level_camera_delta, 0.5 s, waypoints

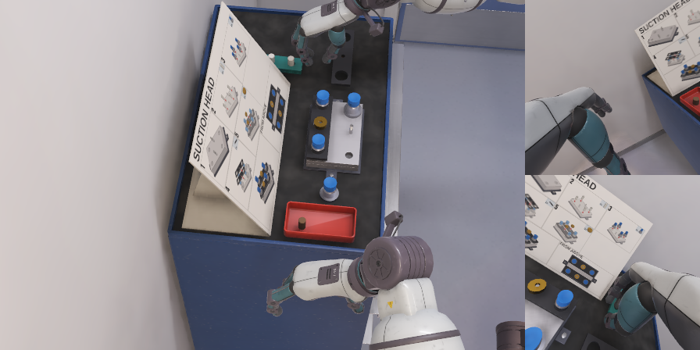R 104 1427 1257, -3 100 0, -99 -3 12, 19, tips 21 38 153, 34 78 155, 9 78 155. L 76 1348 602, 0 100 0, 100 0 -8, 119, tips 22 14 152, 30 -130 154, 6 -130 154. Base. Camera 2489, -1 84 55, 100 2 0

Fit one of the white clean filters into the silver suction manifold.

R443531556501500500501t500500500i500500500m500500500 L499500499500500500500 B500500500
